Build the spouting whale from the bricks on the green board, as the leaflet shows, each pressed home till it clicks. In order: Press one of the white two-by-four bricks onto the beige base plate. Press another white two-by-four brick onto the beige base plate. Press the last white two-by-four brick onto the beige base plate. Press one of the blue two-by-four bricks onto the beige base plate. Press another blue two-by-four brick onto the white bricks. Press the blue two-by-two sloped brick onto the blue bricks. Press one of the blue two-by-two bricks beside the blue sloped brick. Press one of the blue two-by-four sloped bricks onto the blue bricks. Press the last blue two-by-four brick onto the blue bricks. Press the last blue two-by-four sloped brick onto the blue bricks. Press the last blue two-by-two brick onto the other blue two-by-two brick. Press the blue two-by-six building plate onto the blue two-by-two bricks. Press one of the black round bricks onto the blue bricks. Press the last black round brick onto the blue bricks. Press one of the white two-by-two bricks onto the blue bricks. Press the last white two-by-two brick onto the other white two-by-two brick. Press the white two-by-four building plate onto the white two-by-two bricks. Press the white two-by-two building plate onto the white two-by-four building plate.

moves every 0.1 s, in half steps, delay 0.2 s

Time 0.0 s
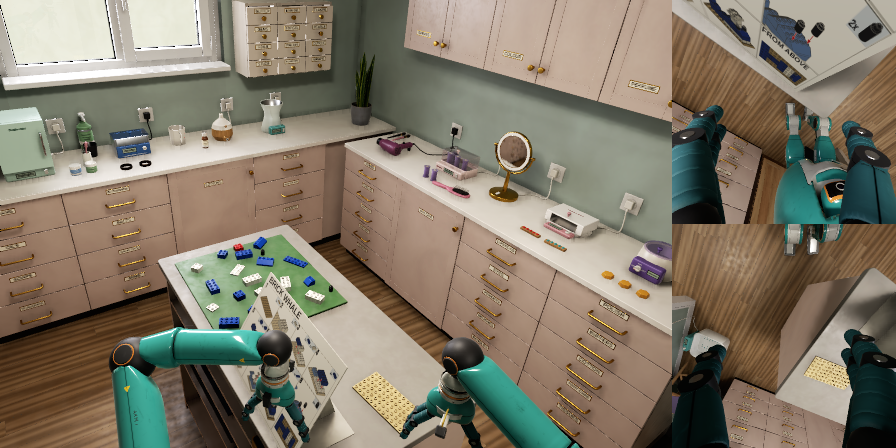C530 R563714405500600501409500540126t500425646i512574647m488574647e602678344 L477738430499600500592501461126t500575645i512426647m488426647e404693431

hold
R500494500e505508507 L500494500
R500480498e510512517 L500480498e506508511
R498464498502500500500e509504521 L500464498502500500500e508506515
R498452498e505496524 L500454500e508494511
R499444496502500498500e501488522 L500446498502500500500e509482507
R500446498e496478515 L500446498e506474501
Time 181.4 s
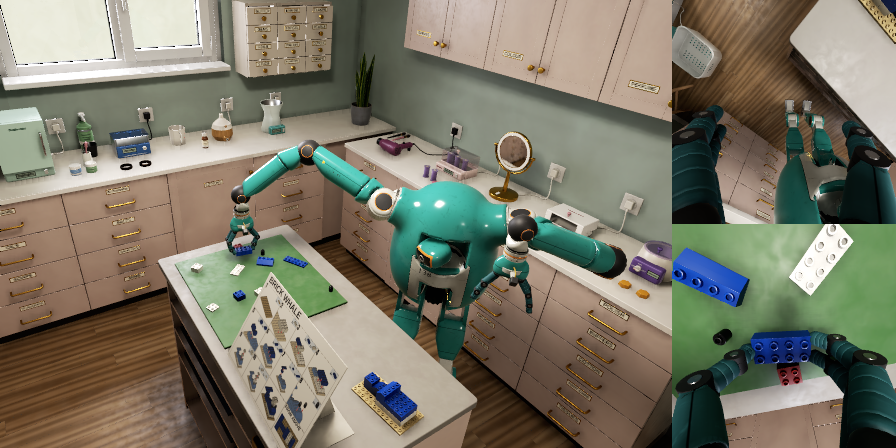C530 R420763649498600500408498461057t500460645i512535646m488535646e483666661 L627711515500600501404500528126t500575645i512426647m488426647e695680525

R500442500t500525495i500481496m500480496
R500468500
hold
hold
hold
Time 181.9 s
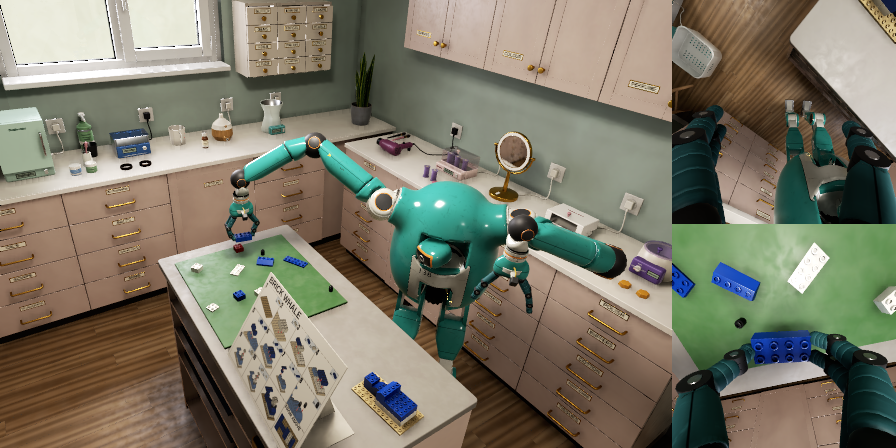C530 R420749649498600500408498461057t500460645i512535646m488535646e488660664 L627711515500600501404500528126t500575645i512426647m488426647e695680525

B501502499
B504507495
B509513488
B514520482
B518526478
B521530475
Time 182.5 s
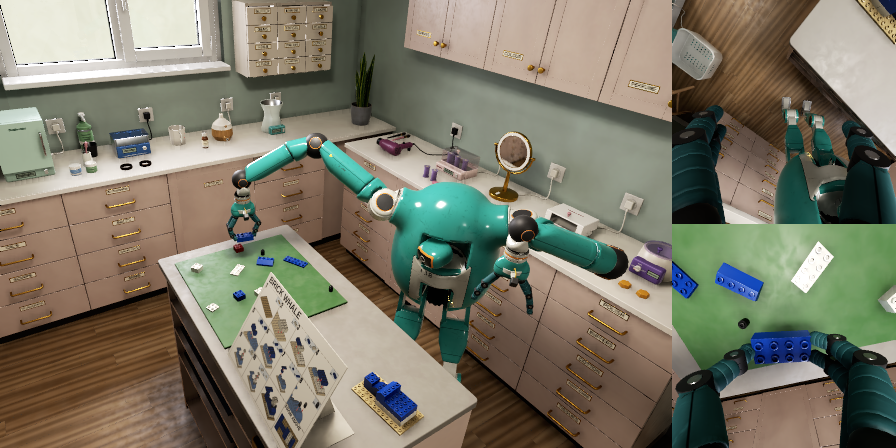C530 R422749650498600499407498463057t500460645i512535646m488535646e491660664 L627711513501600500404500529126t500575645i512426647m488426647e696680521

B523532472
B523533471
R498500499 B522532472
B520530474
B518526477
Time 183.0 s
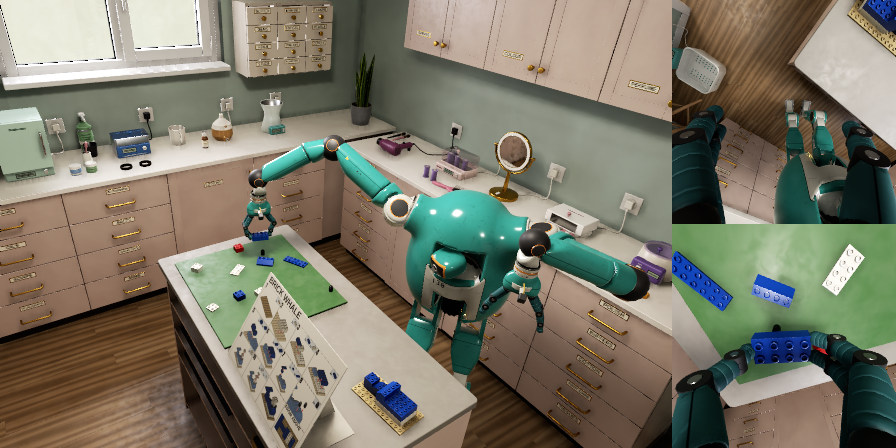C530 R438749652498600500404498472057t500460645i512535646m488535646e507660660 L628711496501600500408500538126t500575645i512426647m488426647e697680498

B514521482
B510514488
B505507494
hold
hold
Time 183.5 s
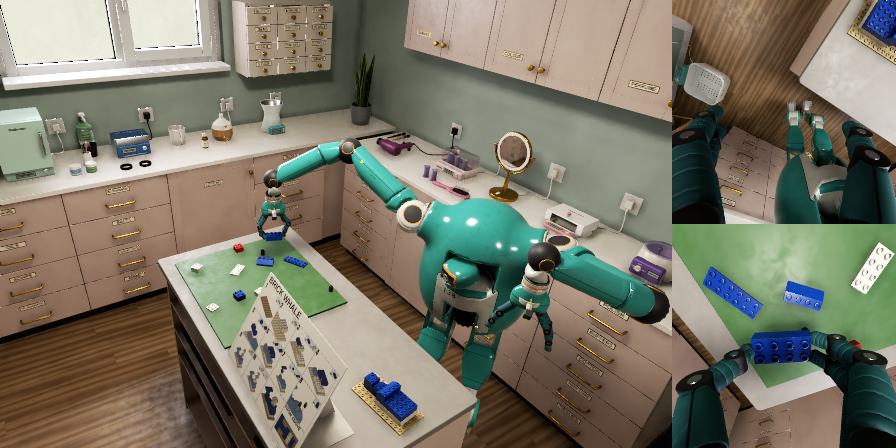C530 R450748652498600500402498479057t500460645i512535646m488535646e519660655 L629711482500600501411500545126t500575645i512426647m488426647e697680479

hold
hold
hold
hold
hold
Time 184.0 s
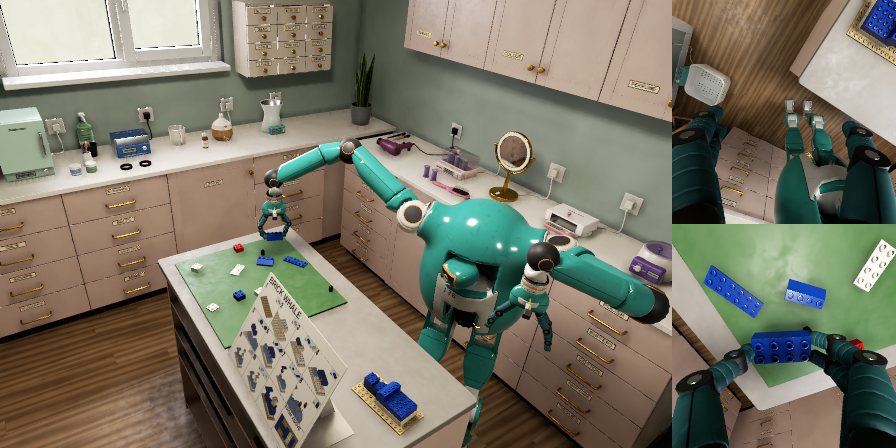C530 R450749653498600500402498479057t500460645i512535646m488535646e520660655 L628711482500600500411500546126t500575645i512426647m488426647e697680478

R507500479
R517500453
R529500423
R538498403
R543498388500496500500
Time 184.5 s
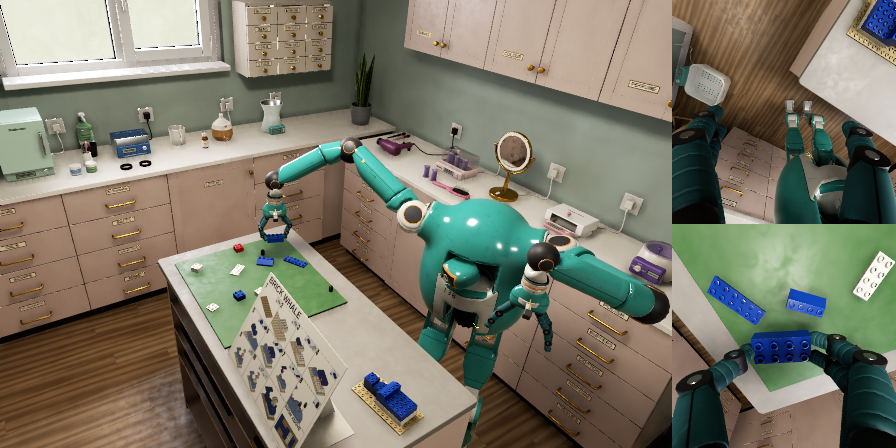C530 R452749648498600500402498479057t500460645i512535646m488535646e521659655 L628711482501600500411500546126t500575645i512426647m488426647e697680478

R548500379500492500500
R554500379500490500500
R558498380499490497500
R562498381499490497500
R566500383498490499500
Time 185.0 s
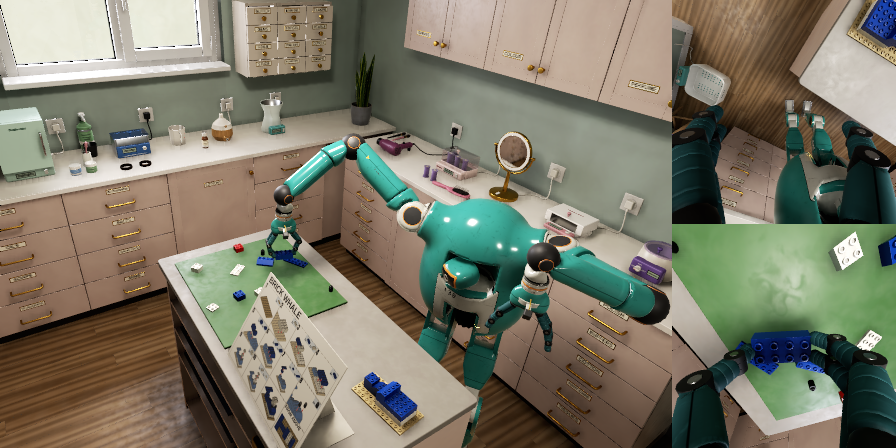C530 R464748618497600500403498475057t500460645i512535646m488535646e522655652 L628711482501600500411500546126t500575645i512426647m488426647e697680478

R571500386500490500500
R573500387500490500500
R572500389499490497500
R572500389499490497500
R570500388500490500500
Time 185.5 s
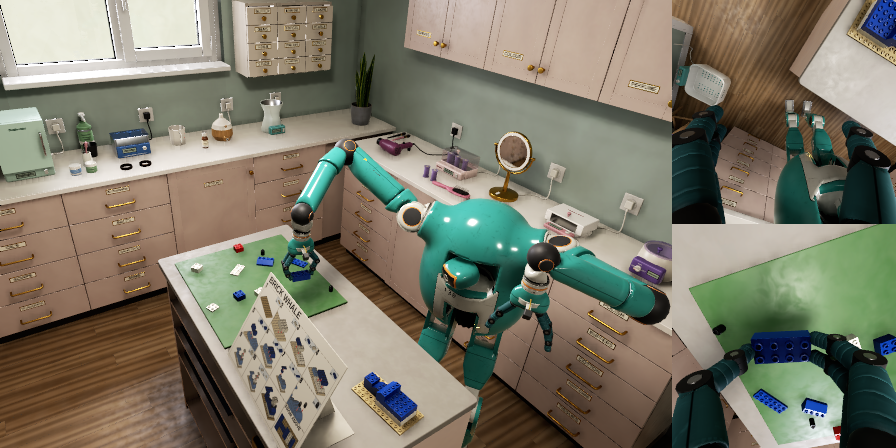C530 R482748586498600500406498465057t500460645i512535646m488535646e515659646 L628711482501600500411500546126t500575645i512426647m488426647e697680478

R571500386500490500500
R573500387498490499500e440622407 Le500500500
R573500385498490499500e456608383
R575500386500490500500e474590367
R575500386500490500500
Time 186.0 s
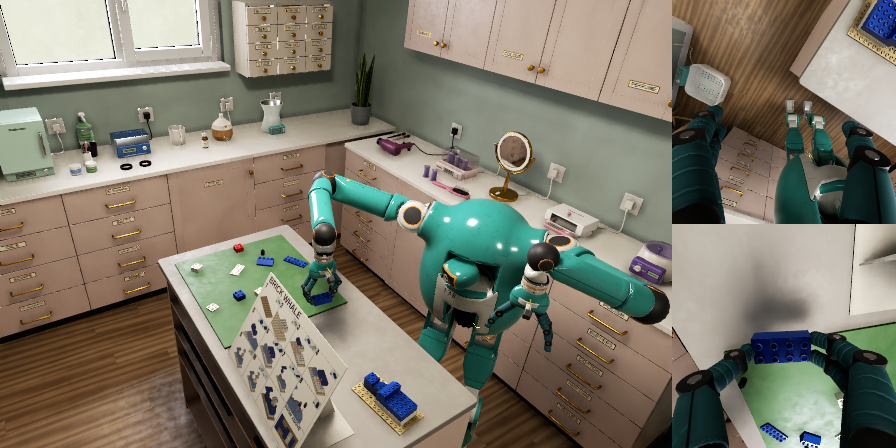C530 R499748558498600500409498458057t500460645i512535646m488535646e498686630 L628711482501600500411500546126t500575645i512426647m488426647e697680478

R573498387500490500500
R572502389500490500500
R574500387498490499500e529510371
R575500386498490499500e540494376
R573498387500490500500
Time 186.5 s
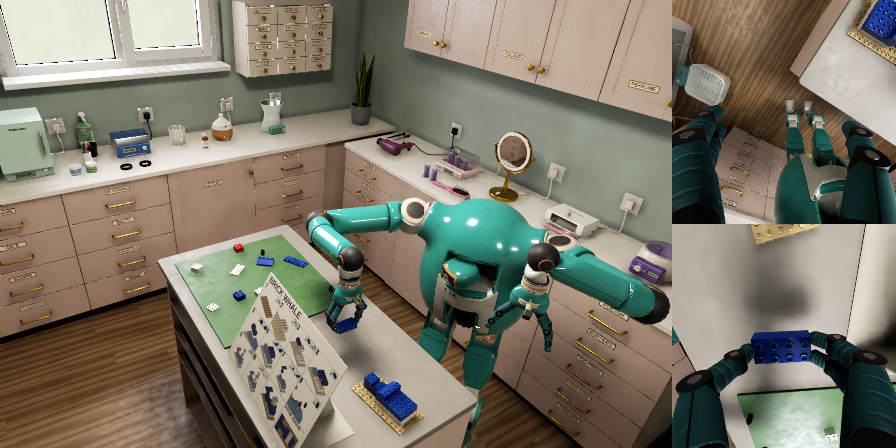C530 R520748525499600500414499449057t500460645i512535646m488535646e496704594 L628711482501600500411500546126t500575645i512426647m488426647e697680478

R573498387497488501500
R572502389498490499500
R572500389498490499500
R565502397497490501500
R556504413497492501500
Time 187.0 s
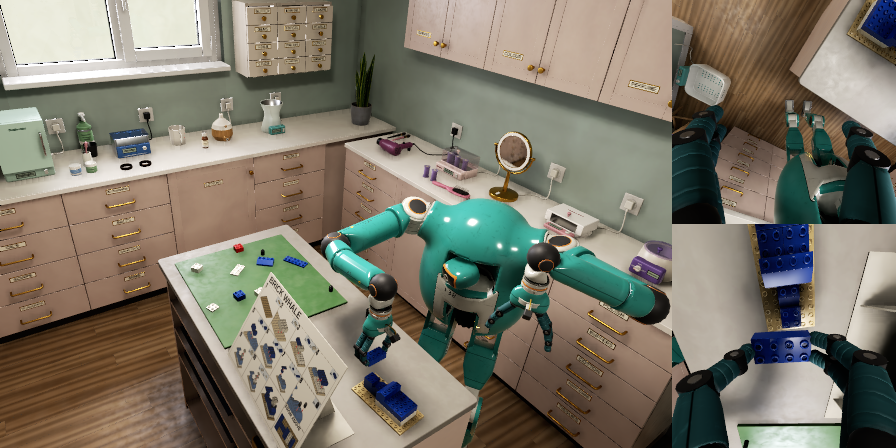C530 R538748497498600500419499441057t500460645i512535646m488535646e511704561 L628711482501600500411500546126t500575645i512426647m488426647e697680478

R539510437498494499500
R526512460498496499500
R511516478
R503514490
R501514498
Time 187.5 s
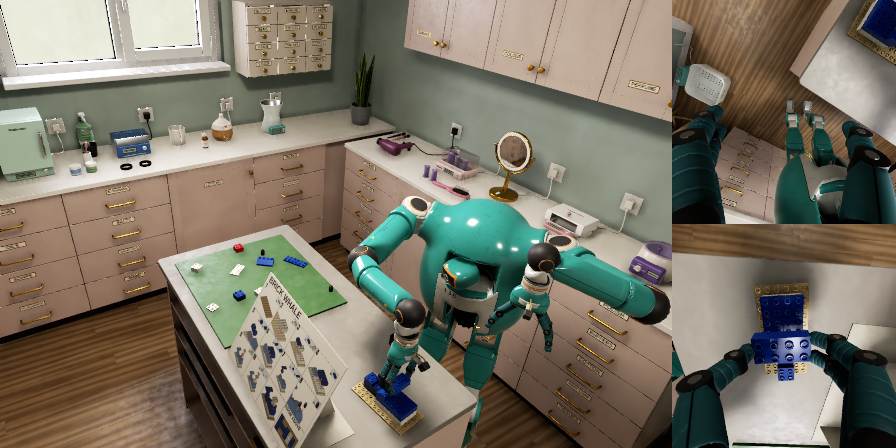C530 R554749473499600500423499436057t500460645i512535646m488535646e530703543 L628711482501600500411500546126t500575645i512426647m488426647e697680478

R500510500
hold
hold
hold
hold
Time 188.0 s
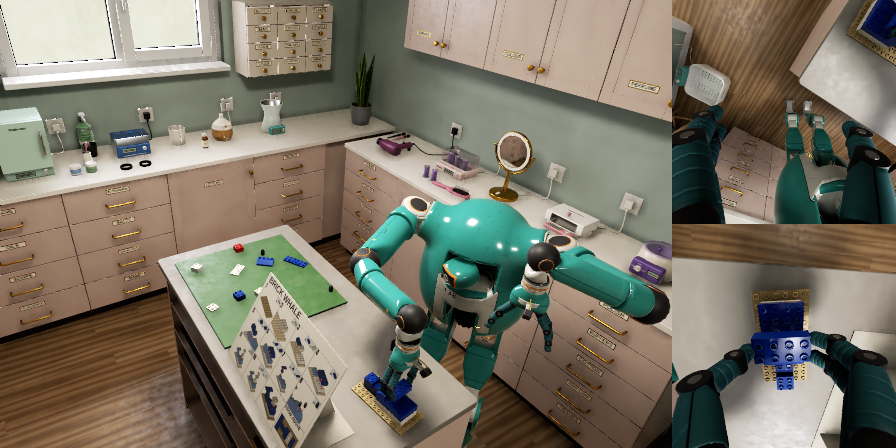C530 R554752472498600499423498436057t500460645i512535646m488535646e531704542 L628711482500600500411500546126t500575645i512426647m488426647e697680478

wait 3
R500518500
R497532501
R497530503502500501500
R499516504
R499510502
R499508502
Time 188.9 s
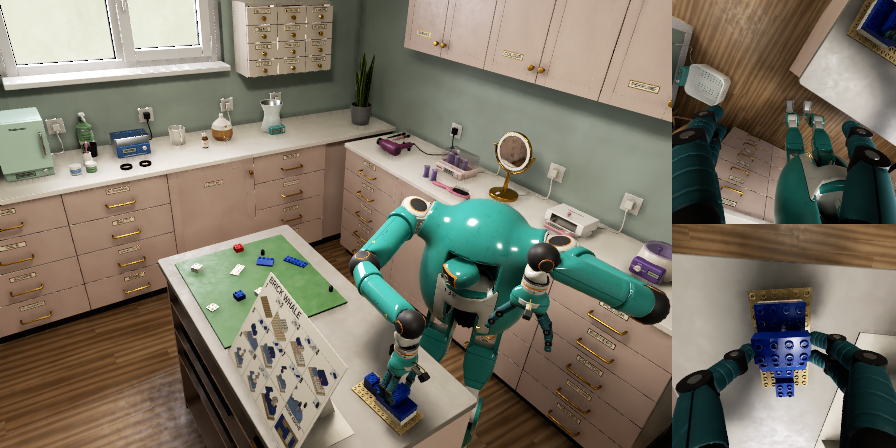C530 R554757472498600500423498436057t500460645i512535646m488535646e531707543 L628711482501600500411500546126t500575645i512426647m488426647e697680478

R500508500e496498501
R500510500e497498501
R499516502
R499522502502500501500
R499530504504500501500
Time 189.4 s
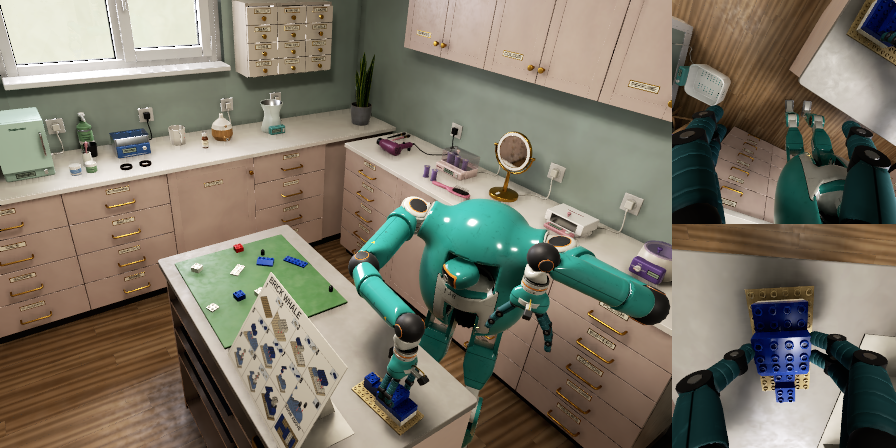C530 R554759472498600500423498436057t500460645i512535646m488535646e530707543 L628711482501600500411500546126t500575645i512426647m488426647e697680478

R499536504
R499536504
R499526504
hold
hold
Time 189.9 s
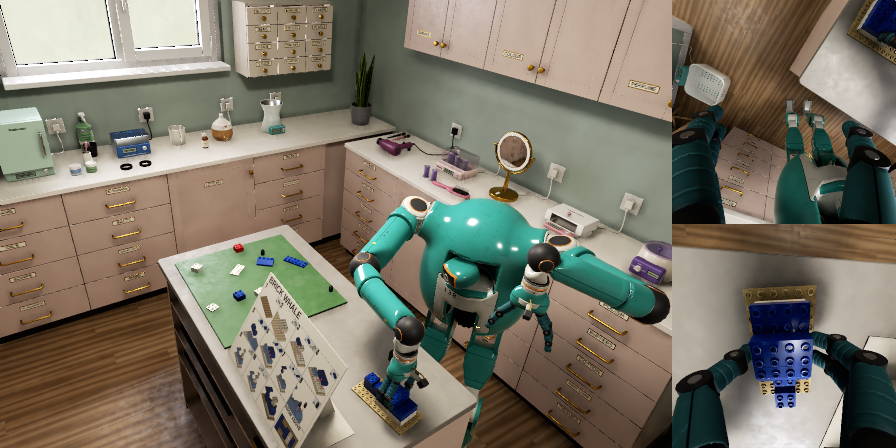C530 R554762473498600500424498436057t500460645i512535646m488535646e531708543 L628711482501600501411500546126t500575645i512426647m488426647e697680478

hold
R499508502t500512499i500490499m500490499
R500496500500500500500t500501500i500499500m500499500
R500492500498500499500t500499500i500501500m500501500
R500488500t500498500i500503500m500503500
R500486500t500497500i500504500m500504500
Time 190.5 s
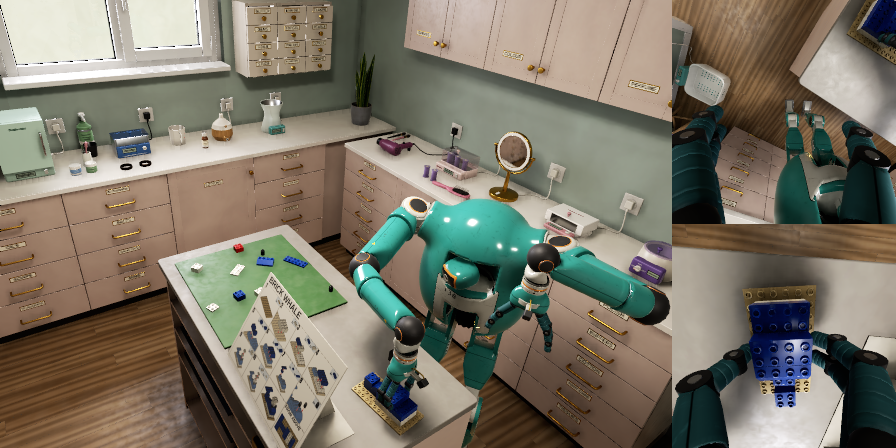C530 R553761472498600500424498436060t500459645i512536647m488536647e531708543 L628711482501600501411500546126t500575645i512426647m488426647e697680478

R500488500t500493500i500510500m500510500
R500478500t500485500i500517500m500517500
R496462507t500489500
R476460536500506500500i500509500
R452472569500512500500
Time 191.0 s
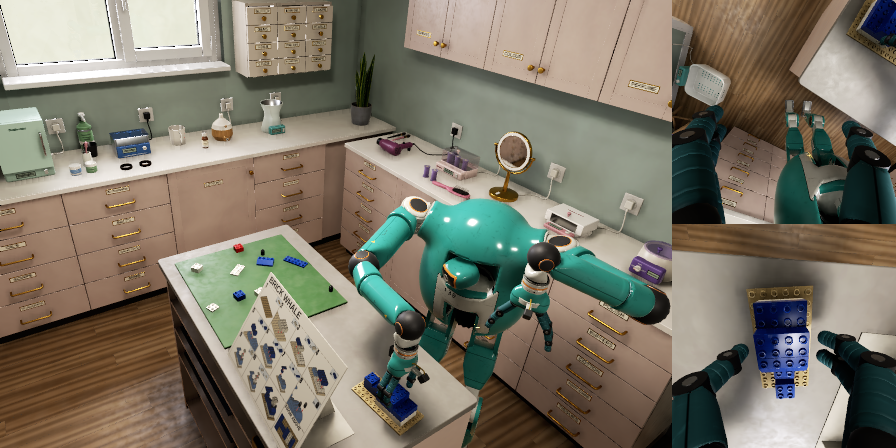C530 R553756473498600499424498436083t500448646i512548647m488548647e530707543 L628711482500600500411500546126t500575645i512426647m488426647e697680478

R436488593501514498500i500501500m500501500e414502577
R428496605503514499500e411502591
R427502607503514499500e419504600
R429506607503514499500
R427504607501516498500
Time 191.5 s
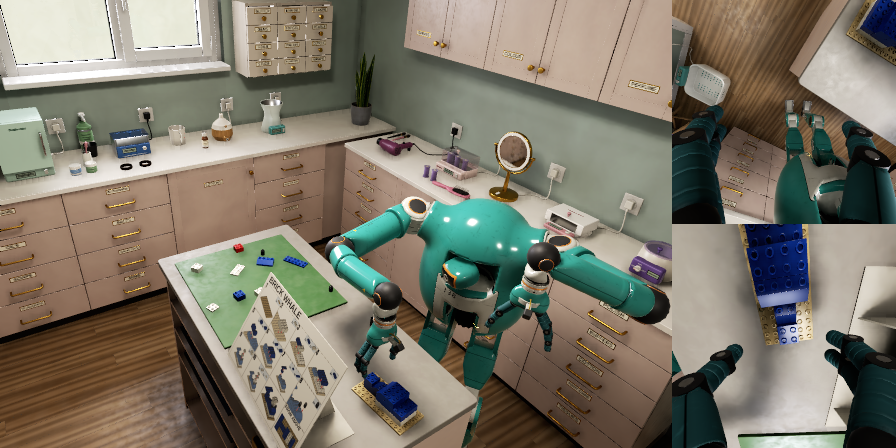C530 R541750491498600499418498443092t500445645i512554647m488554647e513705559 L628711482500600500411500546126t500575645i512426647m488426647e697680478

R427506607503516499500
R427506607503514499500
R427504607503514499500
R427504609503516499500
R429506607500516500500
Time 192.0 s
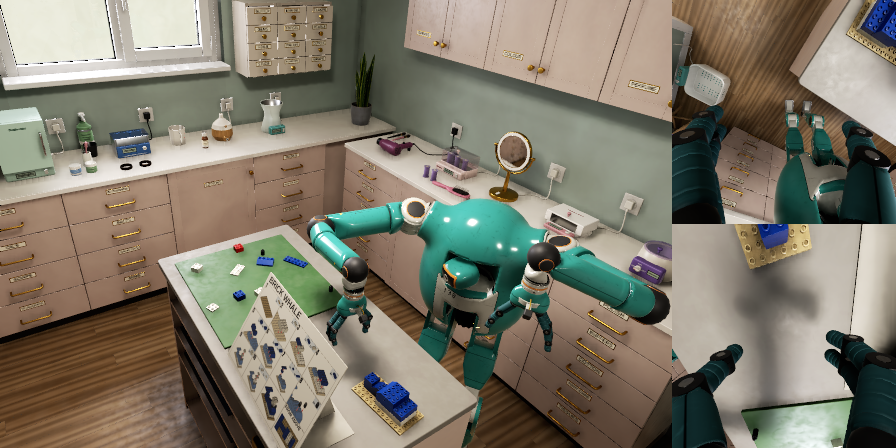C530 R520752523499600499410499456092t500445645i512554647m488554647e497704590 L628711482500600500411500546126t500575645i512426647m488426647e697680478

R429506607500514500500
R427504607501514498500
R428504605501514498500
R428504605502516501500
R428504605502516501500
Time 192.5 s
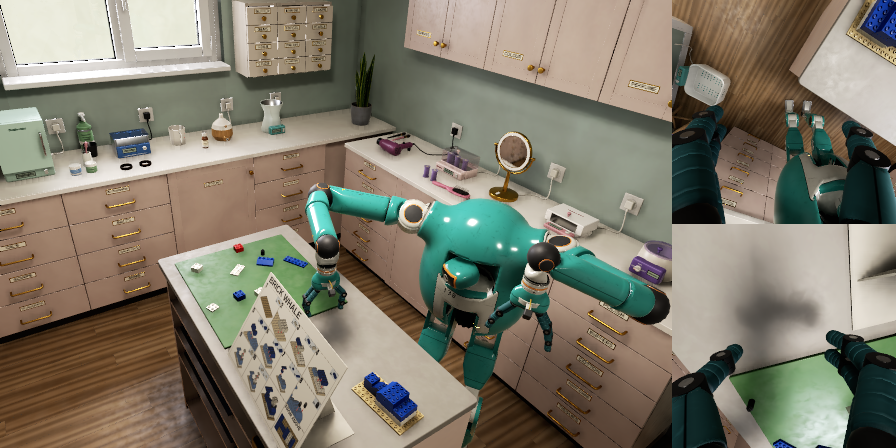C530 R502753550499600500405499468092t500445645i512554647m488554647e496691624 L628711482500600500411500546126t500575645i512426647m488426647e697680478

R426504606500516500500
R427506609500514500500e551422544
R427504609500514500500
R428504605500516500500
R428504605500516500500
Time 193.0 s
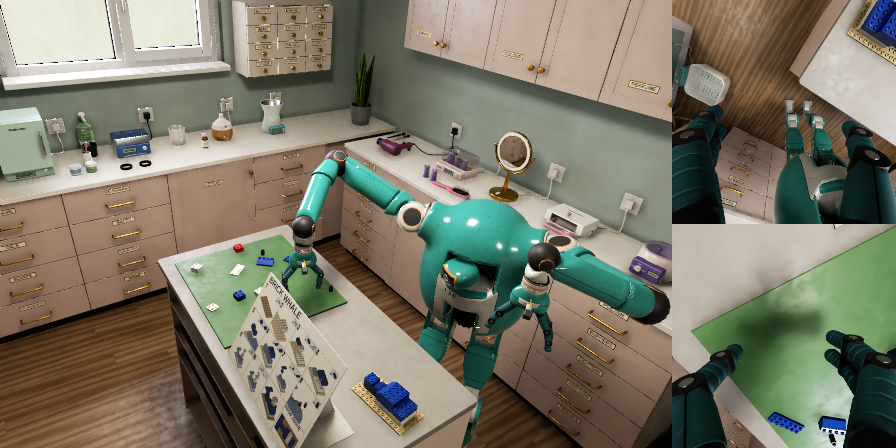C530 R483754579499600500402499482092t500445645i512554647m488554647e508667643 L628711482500600500411500546126t500575645i512426647m488426647e697680478

R427506607500514500500
R427504607500514500500
R428504605500514500500
R428504605502514501500
R429508603502514501500
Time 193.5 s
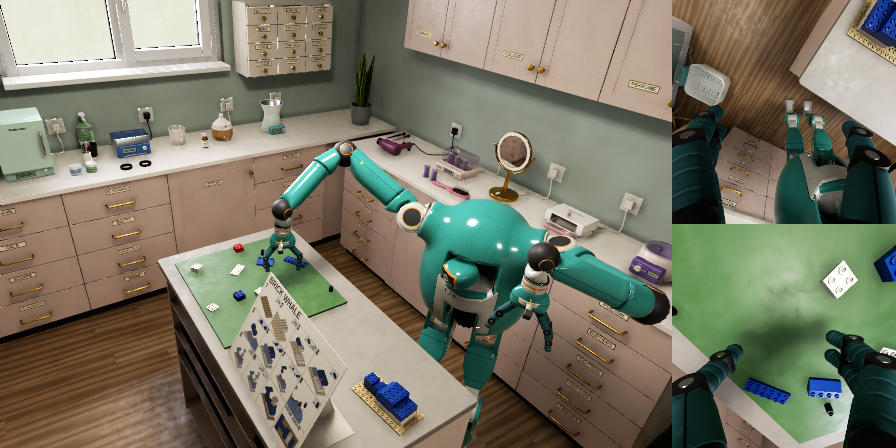C530 R461755611500600499400500497092t500445645i512554647m488554647e515660648 L628711482500600500411500546126t500575645i512426647m488426647e697680478

R433510596500514500500
R448514576500512500500
R464518553502508501500
R480522529
R491522514502502501500
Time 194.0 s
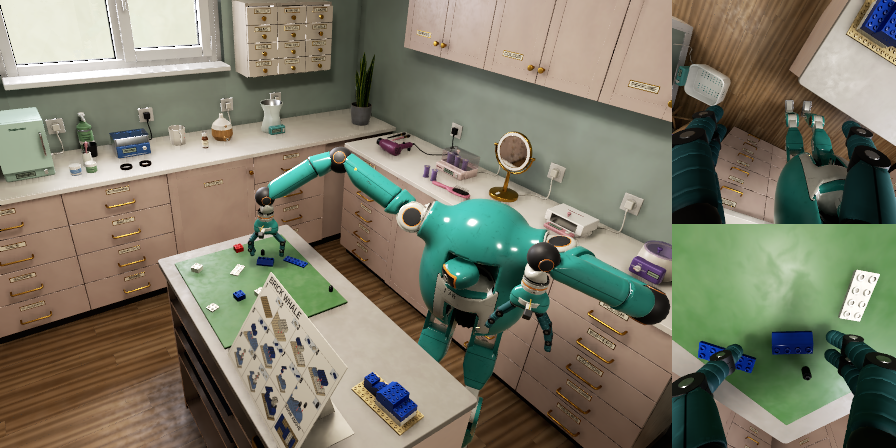C530 R445758635501600499400501509092t500445645i512554647m488554647e511666648 L628711482500600500411500546126t500575645i512426647m488426647e697680478

R499514504
hold
R500500500
R500500500
hold
hold
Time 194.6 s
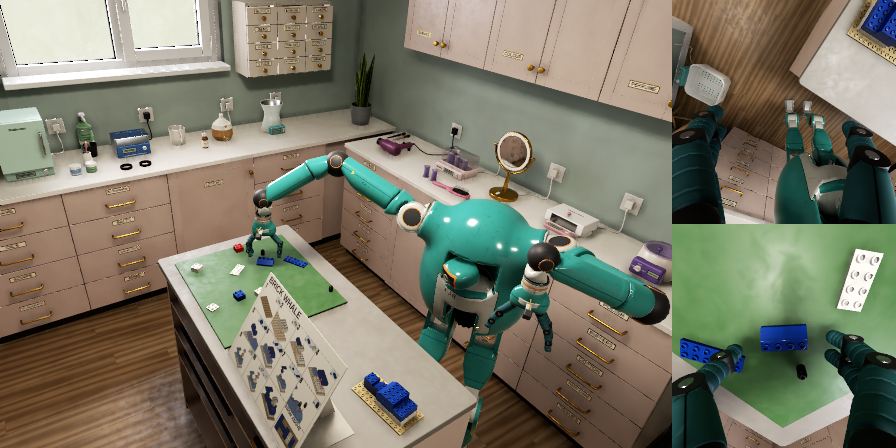C530 R443762638500600500401500510092t500445645i512554647m488554647e509669647 L628711482500600500411500546126t500575645i512426647m488426647e697680478

hold
R500524500t500509500i500492500m500492500
R499546502499502502500t500513500i500488500m500488500
R497546501i500488500
R500528500t500507500i500488500m500488500
R500512500i500488500m500488500
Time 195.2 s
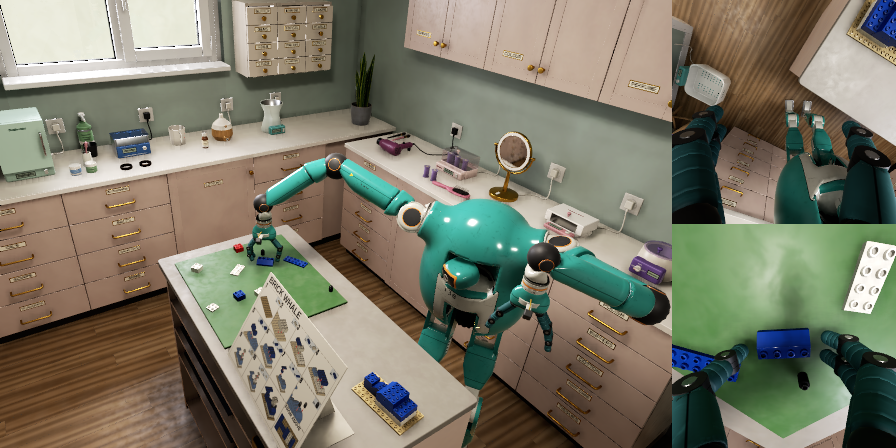C530 R443767638500600500401500511080t500451645i512548647m488549647e508671646 L628711482500600500411500546126t500575645i512426647m488426647e697680478

Rt500503500i500495500
Rt500505500i500495500m500495500
Rt500504500
Rt500514498i500489498m500491498
Rt500524495i500482496m500483496
Rt500526494i500481495m500481495
Rt500527493i500479495m500479495
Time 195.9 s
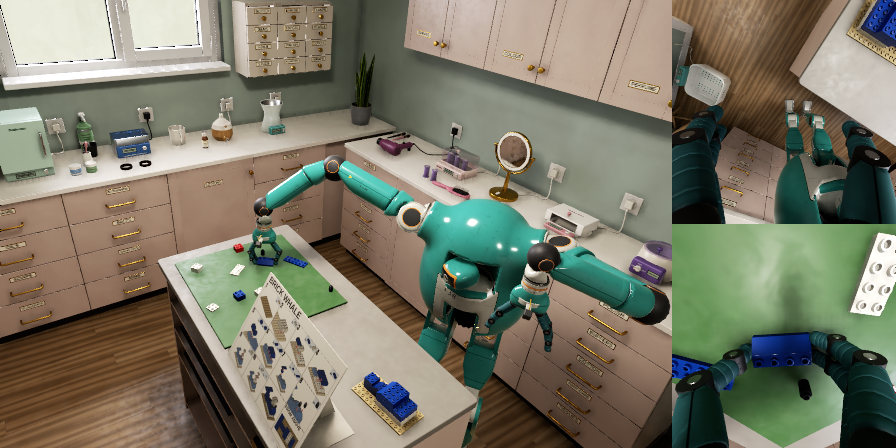C530 R443770638499600500401499511060t500458646i512535647m488536647e507673645 L628711482500600500411500546126t500575645i512426647m488426647e697680478

R500496500t500527494
R501478498
R504458493500498500500t500526495m500480496
R524450466500494500500
R544454435501490498500
R561470408501486498500
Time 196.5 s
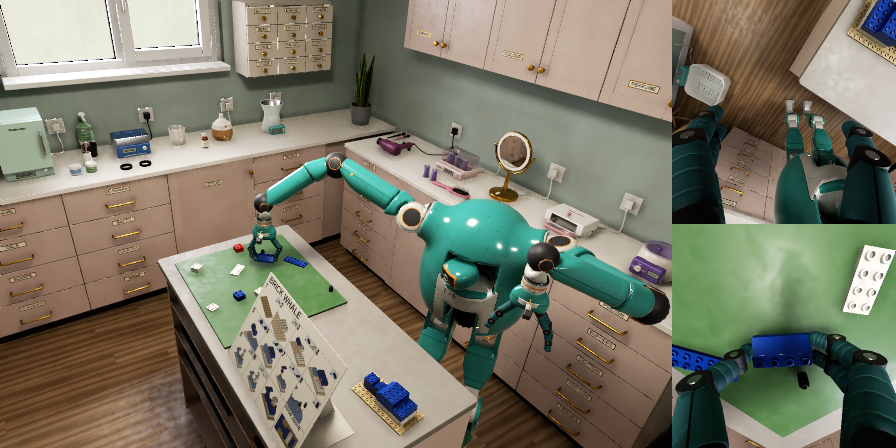C530 R444764637499600500401499510057t500460645i512534646m488535646e508671646 L628711482501600500411500546126t500575645i512426647m488426647e697680478

R569486396500486500500
R575492392498486499500
R575492392498486499500
R573494391501486498500
R573494391501486498500
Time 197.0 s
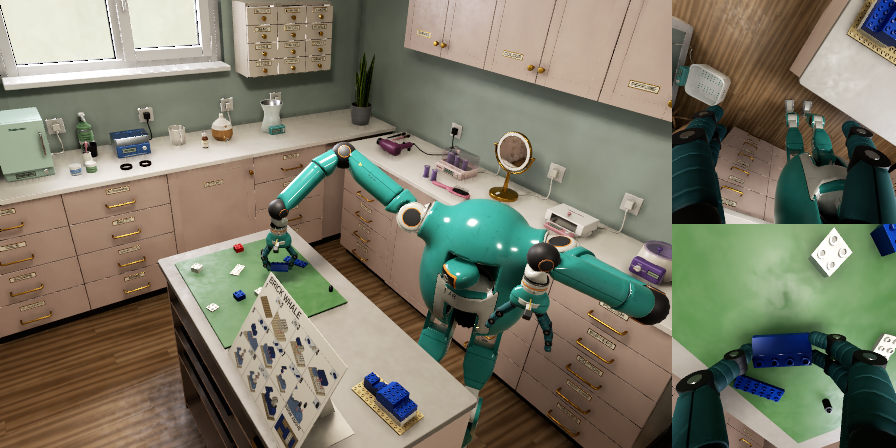C530 R461758611499600500400499497057t500460645i512534646m488535646e514661647 L628711482501600500411500546126t500575645i512426647m488426647e697680478

R573494391498486499500
R575494392498484499500
R575494392501486498500
R573494393501486498500t500525494i500480496
R573494391498486499500
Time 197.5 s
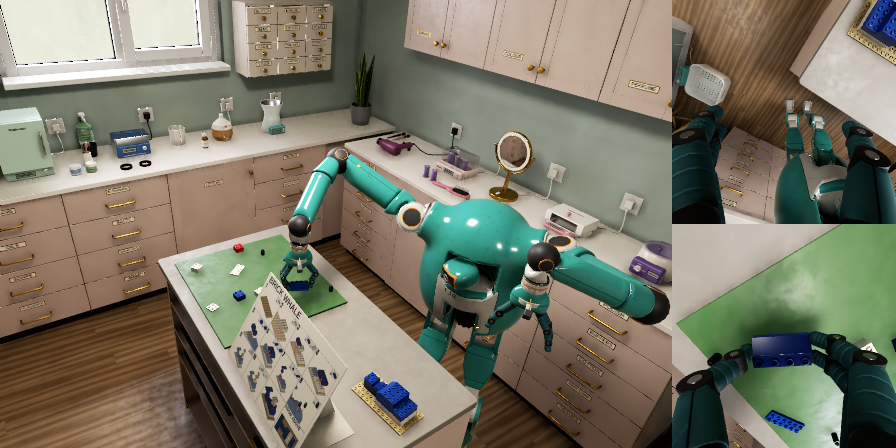C530 R479757584499600500401499485057t500460645i512534646m488535646e510665644 L628711482501600500411500546126t500575645i512426647m488426647e697680478

R573494391498486499500e451590436
R573494391500486500500e456588414 Le502500501
R574492389500484500500
R574494389500484500500
R576494390500486500500
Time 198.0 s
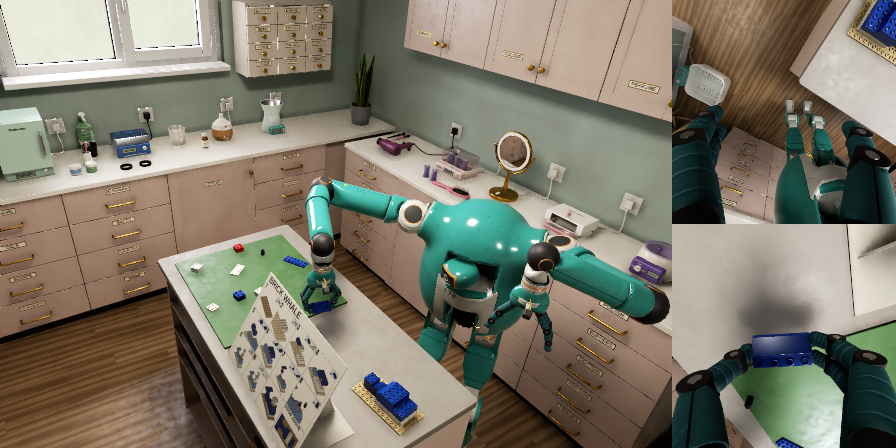C530 R501755552500600500404500471057t500460645i512534646m488535646e497687629 L628711482501600500411500546126t500575645i512426647m488426647e697680478

R575494392500486500500
R575494392498484499500
R573494391498484499500
R573494391500486500500
R573494391500486500500
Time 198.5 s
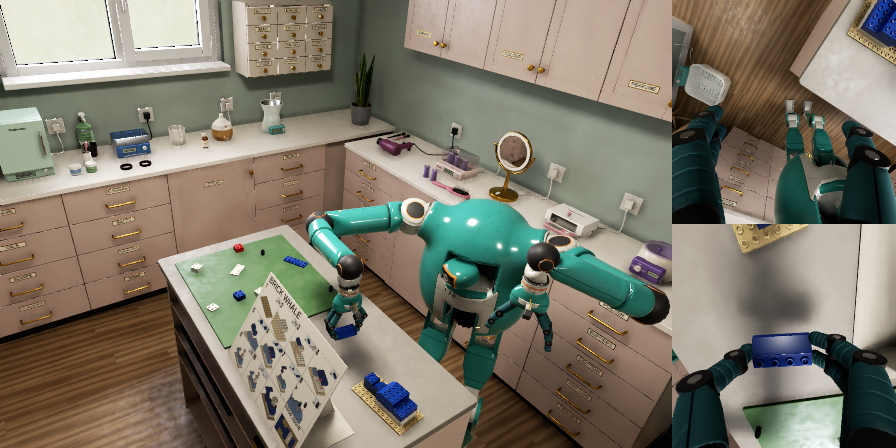C530 R521753522500600500409500458057t500460645i512534646m488535646e496704595 L628711482501600500411500546126t500575645i512426647m488426647e697680478

R575494392498486499500
R575494392497486501500e567492391
R575496392497486501500e578486395
R573498391497486501500e588486403
R573500393498484499500e599486408
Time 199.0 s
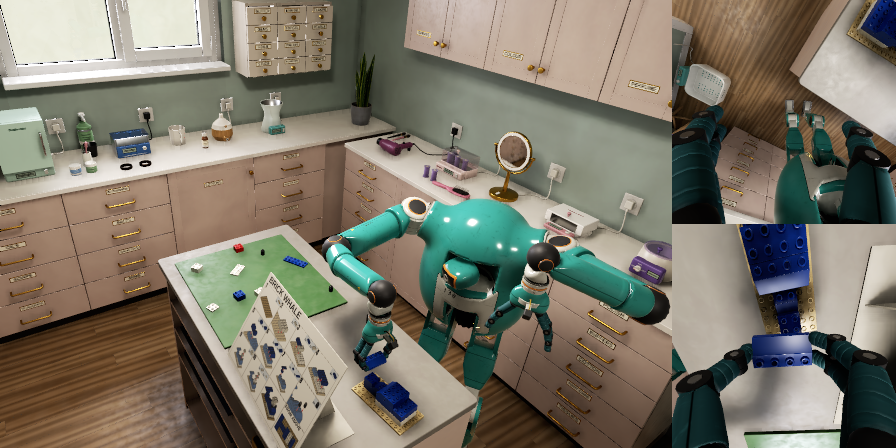C530 R541751492500600500416500446057t500460645i512534646m488535646e510706563 L628711482501600500411500546126t500575645i512426647m488426647e697680478

R565506403498486499500e599486421
R554512419498490499500e591490439
R534520448497494501500
R514528475497496501500
R501524490
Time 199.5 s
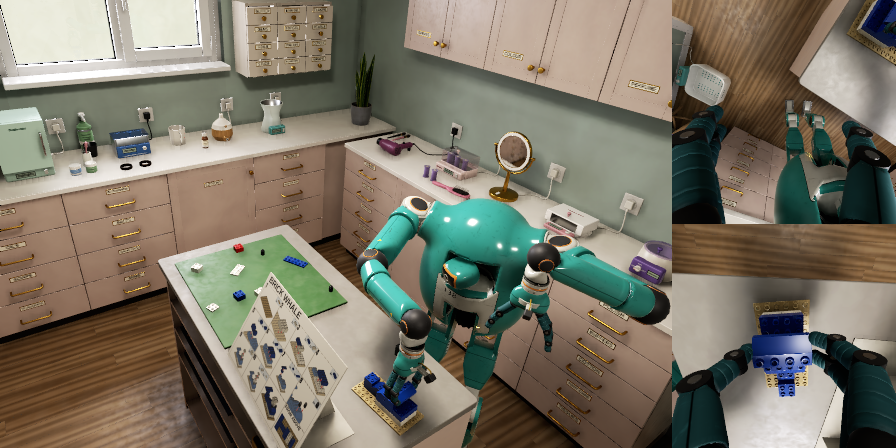C530 R558753467500600501423500437057t500460645i512534646m488535646e536702539 L628711482501600500411500546126t500575645i512426647m488426647e697680478

R499520497
R500514500
R500510500
hold
hold
